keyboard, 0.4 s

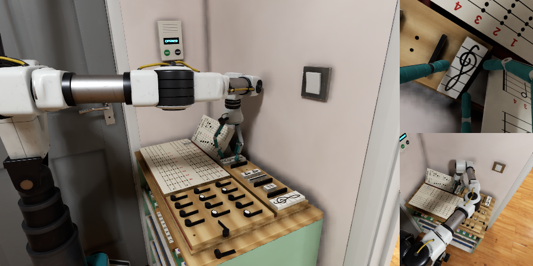R 107 419 881, -2 100 4, -42 -5 91, 59, tips 0 -36 199, 31 18 199, -31 18 199. Base. Camera 1249, -2 34 94, 100 5 0

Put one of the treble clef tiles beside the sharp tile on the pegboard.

> f9
